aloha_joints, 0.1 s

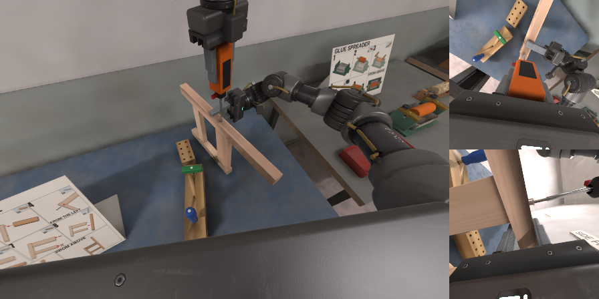R joints 71 26 -80 72 -44 68 131, 512 -28 274, -50 87 0, 0 0 100, 36. L joints 139 -11 -113 77 -69 54 38, 473 -49 453, 0 0 -100, 64 -77 0, 42. Torso joints 735. Base. Camera 119 -10 658, 56 -8 -83, -14 -99 0
[2.432, -0.184, -1.971, 1.353, -1.204, 0.943, 0.660, 0.38, 1.245, 0.456, -1.397, 1.264, -0.761, 1.191, 2.278, 0.32, 0.735, 0.000, 0.000, 0.000]

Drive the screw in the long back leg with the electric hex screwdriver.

[2.424, -0.183, -1.977, 1.357, -1.194, 0.943, 0.638, 0.29, 1.243, 0.453, -1.400, 1.257, -0.763, 1.196, 2.282, 0.23, 0.734, 0.000, 0.000, 0.000]
